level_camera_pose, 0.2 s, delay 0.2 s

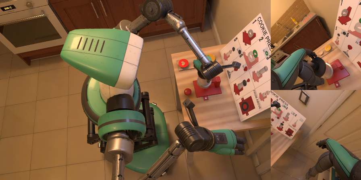R 127 845 200, 0 100 0, 100 0 10, 96, tips 15 -12 123, 21 106 124, 4 106 125, -13 107 122, -28 104 102. L 145 1048 587, 1 100 2, 12 2 -99, 80, tips 14 1 124, 23 -95 125, 7 -94 125, -10 -41 66, -21 -39 60. Base. Camera 1224, -16 88 44, 98 18 0
R532711300500600500600500510096t500500500i500500500m500500500r500500500l500500500 L536762397501600502512502401080t500500500i500500500m500500500r500500500l500500500 B500500500

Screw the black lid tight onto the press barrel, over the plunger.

L536762397500600502558502418068t501493500i500507500m499507500l501500500
